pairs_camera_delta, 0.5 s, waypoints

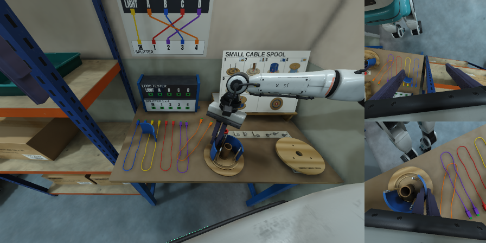R 142 89 531, -14 82 56, -82 -41 40, 7. L -307 -31 189, 0 70 72, -96 20 -19, 128. Base. Camera 518, 0 -70 -72

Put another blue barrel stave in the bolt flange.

R: position x=+0 y=+0 z=+0 grip=+11 | L: position x=+0 y=+0 z=+0 | base forward=+0 left=+0 turn_left=+0.0
